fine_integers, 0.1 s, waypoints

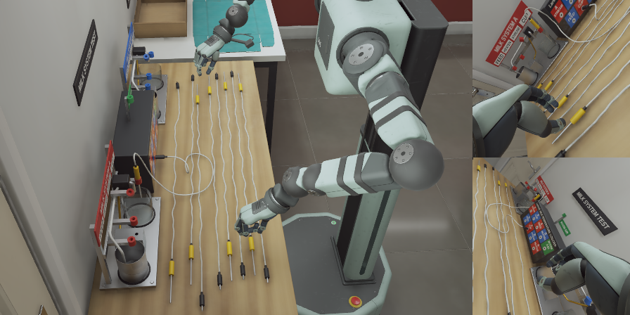R 440 -222 170, 24 11 -96, 77 59 26, 11, tips 12 22 104, 13 56 105, 6 36 62, -9 34 56. L 335 346 75, -1 1 -100, -100 1 1, 21, tips 13 -22 104, 20 -57 105, 5 -56 105, -9 -33 55. Base. Camera 437 1113 1039, -6 -73 -68, -100 7 1
44020,-22243,16968,13191,26508,3148,1129,1217,2245,10422,1285,5641,10485,563,3627,6182,-885,3407,5568,33522,34650,7476,-22092,22299,261,2142,1276,-2247,10421,1995,-5652,10510,511,-5646,10501,-870,-3341,5498,0,0,0

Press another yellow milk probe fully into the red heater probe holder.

40627,-31291,14364,15983,24757,661,1176,1235,2253,10423,1283,5689,10496,560,3630,6196,-883,3407,5578,33650,34739,7396,-22065,22290,145,2272,1285,-2193,10444,1977,-5675,10527,507,-5587,10470,-872,-3340,5508,62,-53,1
